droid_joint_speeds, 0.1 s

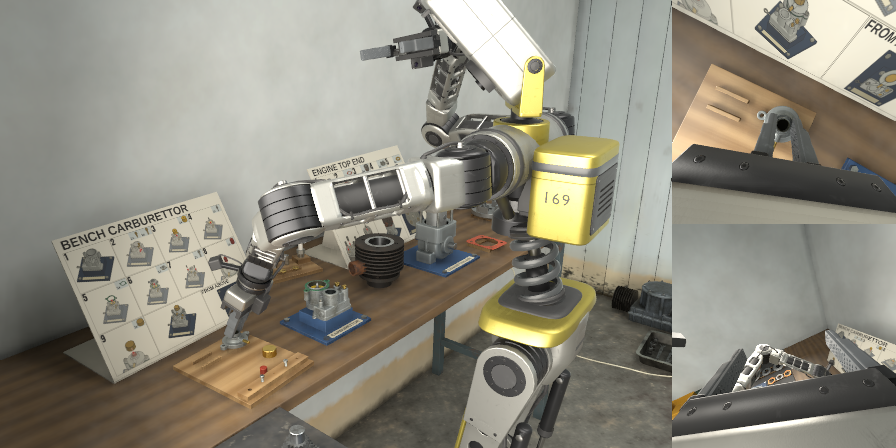R joints 83 10 -30 127 -112 72 44, 294 82 1421, 27 96 -7, 95 -27 -15, 110. L joints 84 62 -116 98 -126 47 69, 492 355 867, 41 10 -91, 22 -97 0, 20. Torso joints 478. Base. Camera -371 1106 1482, 58 -75 -33, -79 -61 -2

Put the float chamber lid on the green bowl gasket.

[0.00, 0.00, 0.00, 0.00, 0.00, 0.00, 0.00, 0.00, 0.27, 0.18, 0.13, 0.27, 0.24, 0.33, -0.21, 0.99, 0.000, 0.000, 0.000, 0.00]
